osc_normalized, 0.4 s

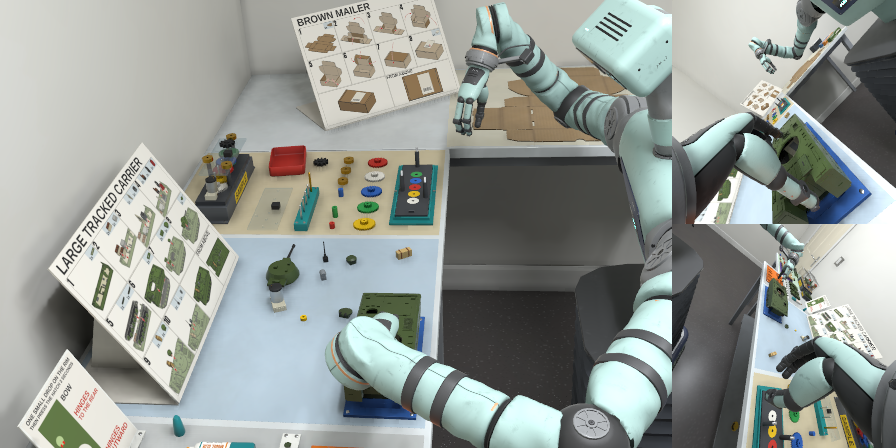R 392 -349 203, 0 0 -100, 53 85 0, 26, tips 12 20 104, 18 59 105, 4 59 106. L 510 230 103, -1 -35 -94, 3 94 -35, 59, tips 13 10 103, 13 -85 105, 5 -37 63. Base. Camera 384 1183 919, 17 -84 -52, -99 -14 -9

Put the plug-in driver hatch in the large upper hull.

[-0.002, 0.006, 0.003, 0.000, 0.000, 0.000, 0.35, 0.000, 0.000, 0.000, 0.000, 0.000, 0.000, 0.000, 0.000, 0.000, -0.002, 0.004, -0.004, 0.000, 0.000, 0.000, -0.46, 0.000, 0.000, 0.000, 0.000, 0.000, 0.000, 0.000, 0.000, 0.000, 0.033, -0.110, 0.122]
